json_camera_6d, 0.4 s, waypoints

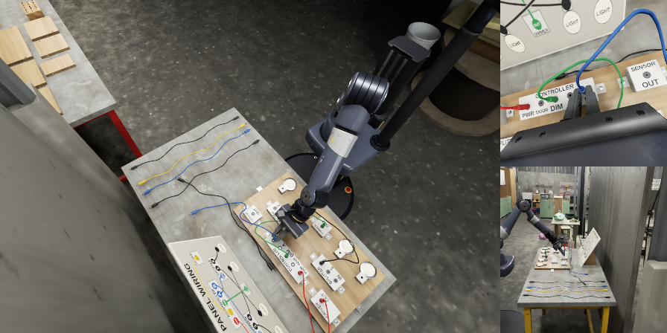R 97 254 931, -48 70 53, -60 -70 38, 11. Base. Camera 1008, 3 -50 -87
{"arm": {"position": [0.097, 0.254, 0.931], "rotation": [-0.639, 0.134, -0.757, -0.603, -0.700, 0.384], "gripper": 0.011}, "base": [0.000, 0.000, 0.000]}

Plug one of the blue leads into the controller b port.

{"arm": {"position": [0.097, 0.255, 0.932], "rotation": [-0.639, 0.135, -0.757, -0.602, -0.700, 0.384], "gripper": 0.000}, "base": [0.000, -0.001, 0.000]}
